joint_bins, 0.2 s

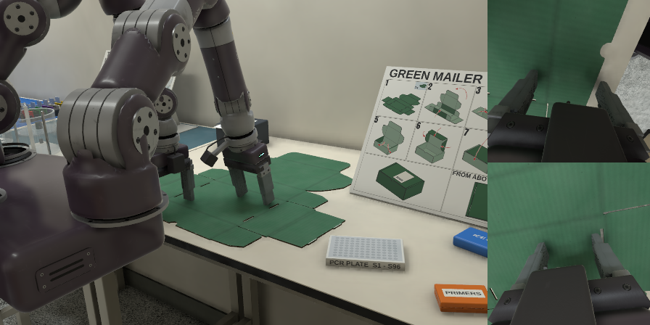R joints -21 53 -8 109 -20 14 41, 494 -45 20, 21 -1 -98, -3 -100 0, 70. L joints -21 30 20 118 -1 12 -69, 353 76 22, 0 0 -100, -100 3 0, 94. Torso joints 727. Base. Camera -295 -754 448, 69 65 -32, 67 -74 -6

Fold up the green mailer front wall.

128 133 129 124 125 127 131 190 129 133 130 125 130 124 125 255 128 128 128 128
